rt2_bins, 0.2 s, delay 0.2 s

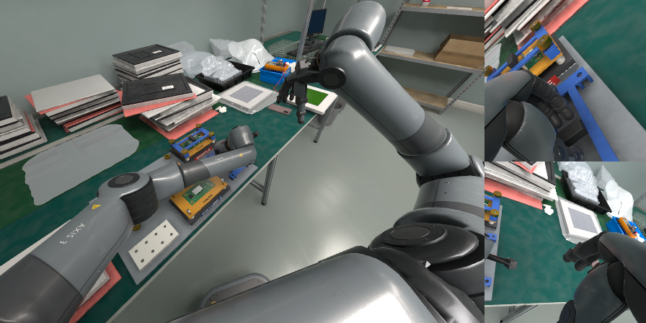R 504 -292 334, 0 0 -100, 100 0 0, 96, tips 17 -13 122, 29 106 123, 6 107 125, -18 107 121. L 628 -100 42, 0 1 -100, -85 -52 0, 34, tips 17 -22 123, 26 -72 124, 6 -72 125, -13 -40 67. Base. Camera 125 -23 596, 63 -19 -75, -29 -96 0

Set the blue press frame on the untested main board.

0 128 128 128 128 128 128 0 128 128 128 128 128 128 128 128 128 128 128 128 128 128 128 128 128 128 200 128 126 128 128 130 128 128 131 128 128 128 128 128 128 128
